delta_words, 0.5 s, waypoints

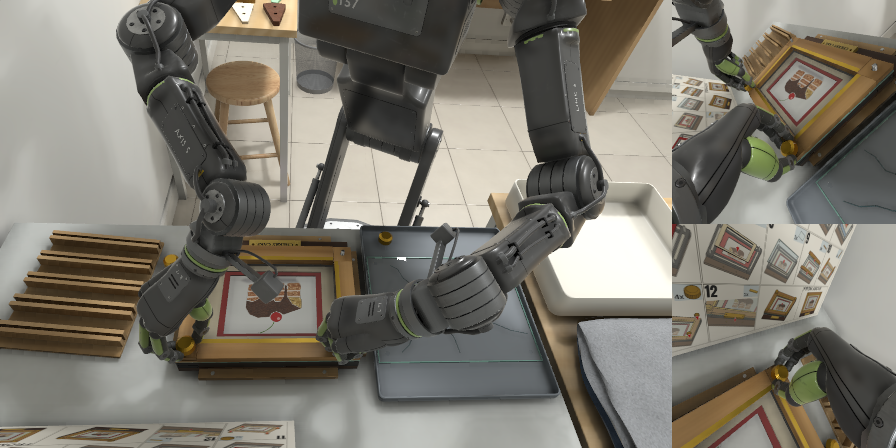R -156 595 294, 1 100 -1, -79 0 -61, 16, tips 14 31 124, 24 63 125, 6 63 125, -10 42 56, -22 42 51. L 74 595 302, 0 100 0, 98 0 -18, 16, tips 15 -32 124, 24 -64 126, 5 -62 125, -10 -42 56, -22 -42 51. Base. Camera 1452, 7 75 66, 100 -9 0

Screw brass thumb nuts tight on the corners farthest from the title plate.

R left 1 down 2 cw 14 open 5t500497500i500504500m500503500r501500500l501499500 L left 1 cw 14 open 5t500503500i500496500m500497500r500499499l501501501 B500500500
